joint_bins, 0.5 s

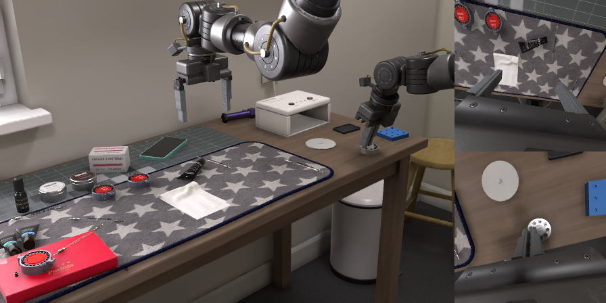R joints 0 0 -11 82 9 -63 3, 472 -206 35, 34 0 -94, -1 -100 0, 4. L joints 30 -2 -5 70 2 -100 3, 594 218 182, 0 0 -100, 0 -100 0, 110. Torso joints 945. Camera -391 874 546, 75 -55 -37, -60 -80 -4

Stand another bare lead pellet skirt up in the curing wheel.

128 128 128 125 128 131 128 31 128 128 128 128 128 128 128 255 128
